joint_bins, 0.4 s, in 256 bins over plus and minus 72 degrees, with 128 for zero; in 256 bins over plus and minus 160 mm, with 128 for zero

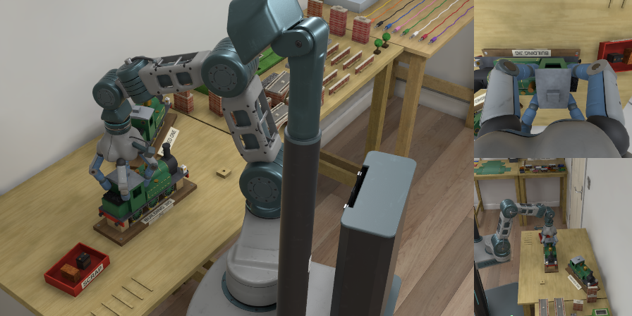R joints 78 -81 12 106 -1 62 -25, 455 -137 126, 1 1 -100, 87 49 1, 68, tips 0 -43 157, 44 0 157, 0 44 157, -43 0 157. Torso joints 577. Base. Camera -258 888 1121, 30 -74 -60, -93 -37 -1

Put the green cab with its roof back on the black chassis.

128 128 127 127 128 129 128 128 128 114 130 147 128 131 128 147 131 109 128 131 128 128 128 128
